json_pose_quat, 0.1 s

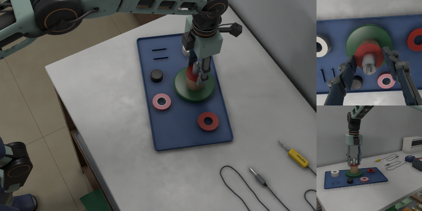R 700 0 91, 0 0 -100, 0 -100 0, 55. Camera 320 -605 1143, 20 44 -87, 93 -36 3
{"arm": {"position": [0.700, 0.000, 0.091], "rotation": [0.001, 1.000, 0.000, 0.002], "gripper": 0.055}}

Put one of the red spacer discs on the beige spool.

{"arm": {"position": [0.700, 0.000, 0.090], "rotation": [0.001, 1.000, 0.000, 0.003], "gripper": 0.045}}
